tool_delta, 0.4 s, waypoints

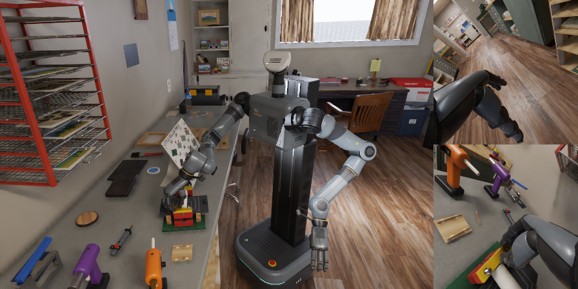R -200 704 939, -1 100 -1, -91 -2 -41, 15, tips 12 30 123, 24 58 124, 6 65 125, -13 42 57. L 386 935 869, 0 100 1, 18 -1 98, 96, tips 17 13 122, 29 -106 123, 6 -107 125, -18 -107 121. Base. Camera 1568, -2 41 91, 100 4 0

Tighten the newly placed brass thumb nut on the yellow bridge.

R499500499500500520486t508531488i499488495m500482492r500499501 L500500500500500501500 B500500500
